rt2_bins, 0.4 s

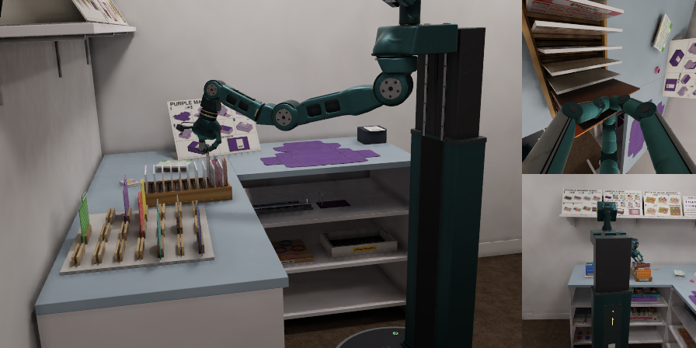R 538 -485 184, -11 -62 -78, -62 -57 54, 0, tips 0 -6 152, 6 3 152, -8 5 152. Base. Camera 1013 1423 603, -32 -91 -26, -94 34 -4

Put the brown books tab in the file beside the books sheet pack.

0 128 128 106 128 128 128 226 128 128 128 128 128 128 128 128 128 128 128 128
